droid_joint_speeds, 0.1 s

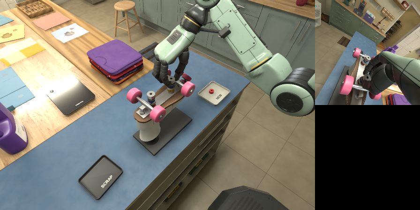R joints -1 25 98 38 -107 -59, 605 130 263, 1 0 -100, 24 97 0, 16, tips 20 39 147, 31 73 149, 7 74 149, -13 51 68. Torso joints 840. Camera 269 484 704, 49 -42 -76, -68 -74 -3

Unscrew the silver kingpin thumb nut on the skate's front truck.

[-0.01, 0.17, -0.27, 0.10, -0.29, -0.50, 0.97, -0.002, -0.050, 0.010, 0.002, 0.019, 0.001, 0.001, 0.020, 0.000, 0.000, 0.000, 0.000, 0.000]
